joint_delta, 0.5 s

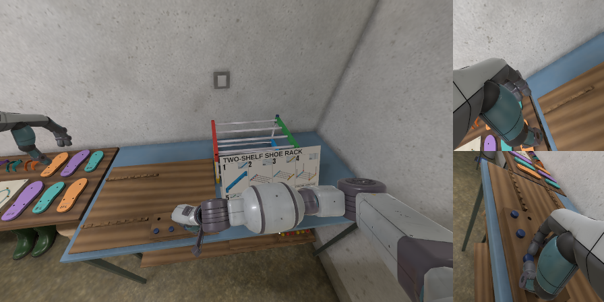R joints 69 33 -90 126 22 -59 44, 440 119 33, 6 7 -100, 57 82 9, 4, tips 24 40 133, 27 74 136, 9 54 79. L joints 84 88 -61 113 -104 63 -151, 618 511 335, -3 -2 -100, -100 -1 3, 70, tips 21 -13 153, 30 -103 154, 6 -103 155. Torso joints 514. Base. Head -7 43. Camera 174 -10 690, 72 -9 -69, -12 -99 0

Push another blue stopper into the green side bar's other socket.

R534513519537551477490496t500503499i501495498m500502499 L500500500500500501500499t500500500i500500500m500500500 B500500500
